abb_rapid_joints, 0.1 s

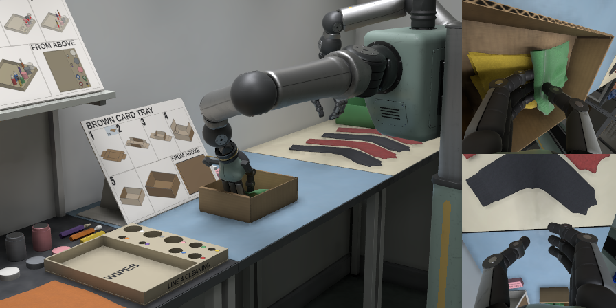R joints 120 35 -122 99 -73 21 -42, 550 -222 165, 0 0 -100, -98 -22 -1, 30, tips 0 -24 145, 23 23 147, 0 23 146, -23 23 147. L joints 108 93 -125 121 -55 17 -141, 376 328 43, 9 -54 -84, 15 -82 55, 8, tips 0 14 145, 23 -12 146, 0 -12 146, -23 -12 147. Torso joints 686. Base. Camera -1010 1658 646, 71 -65 -25, -68 -74 -1
T_ROB_R: MoveAbsJ [120.1,35.3,-121.6,99.4,-72.6,21.4,-41.8], vmax, fine, tool0;
T_ROB_R: g_MoveTo 29.9;
T_ROB_R: Set_thumb [0.0,-24.5,145.2];
T_ROB_R: Set_index [23.0,23.0,146.5];
T_ROB_R: Set_middle [0.0,23.1,146.5];
T_ROB_R: Set_ring [-23.0,23.1,146.6];
T_ROB_L: MoveAbsJ [108.0,92.7,-125.3,121.0,-55.3,17.0,-141.1], vmax, fine, tool0;
T_ROB_L: g_MoveTo 8.3;
T_ROB_L: Set_thumb [0.0,14.0,144.8];
T_ROB_L: Set_index [23.0,-12.0,146.4];
T_ROB_L: Set_middle [0.0,-12.0,146.5];
T_ROB_L: Set_ring [-23.0,-11.8,146.5];
Set_torso [685.6];
Set_base [0.0,0.0,0.0];

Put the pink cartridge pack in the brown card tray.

T_ROB_R: g_MoveTo 30.1;
T_ROB_R: Set_thumb [0.0,-24.3,145.1];
T_ROB_R: Set_index [23.0,23.4,146.4];
T_ROB_R: Set_middle [0.0,22.4,146.4];
T_ROB_R: Set_ring [-23.0,22.4,146.5];
T_ROB_L: MoveAbsJ [108.0,92.6,-125.2,121.2,-55.3,16.9,-140.8], vmax, fine, tool0;
T_ROB_L: g_MoveTo 13.1;
T_ROB_L: Set_thumb [0.0,16.5,144.8];
T_ROB_L: Set_index [23.0,-15.6,146.4];
T_ROB_L: Set_middle [0.0,-15.6,146.4];
T_ROB_L: Set_ring [-23.0,-14.6,146.5];
